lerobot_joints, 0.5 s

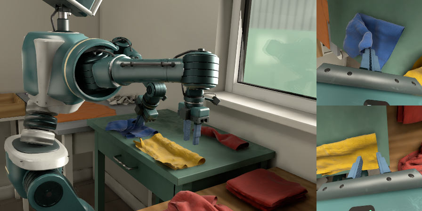R joints 107 65 -116 122 -90 77 55, 376 -275 910, 0 0 -100, 1 -100 0, 38. L joints 96 2 -117 95 95 -99 92, 374 75 873, -1 59 -81, 1 -81 -59, 2. Torso joints 377. Base. Camera -340 -1106 1291, 55 80 -24, 83 -56 4
{"right_j1.pos": 106.7, "right_j2.pos": 65.4, "right_j3.pos": -116.2, "right_j4.pos": 122.0, "right_j5.pos": -89.9, "right_j6.pos": 76.8, "right_j7.pos": 54.6, "right_grip.pos": 34, "left_j1.pos": 96.1, "left_j2.pos": 1.6, "left_j3.pos": -116.9, "left_j4.pos": 94.9, "left_j5.pos": 95.4, "left_j6.pos": -99.1, "left_j7.pos": 91.5, "left_grip.pos": 2, "t1.pos": 377.2, "forward.pos": 0.0, "left.pos": 0.0, "turn_left.pos": 0.0}

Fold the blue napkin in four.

{"right_j1.pos": 106.7, "right_j2.pos": 65.5, "right_j3.pos": -116.2, "right_j4.pos": 122.0, "right_j5.pos": -89.9, "right_j6.pos": 76.8, "right_j7.pos": 54.5, "right_grip.pos": 34, "left_j1.pos": 93.7, "left_j2.pos": -1.9, "left_j3.pos": -118.2, "left_j4.pos": 90.8, "left_j5.pos": 94.9, "left_j6.pos": -99.9, "left_j7.pos": 91.4, "left_grip.pos": 4, "t1.pos": 377.2, "forward.pos": 0.0, "left.pos": 0.0, "turn_left.pos": 0.0}
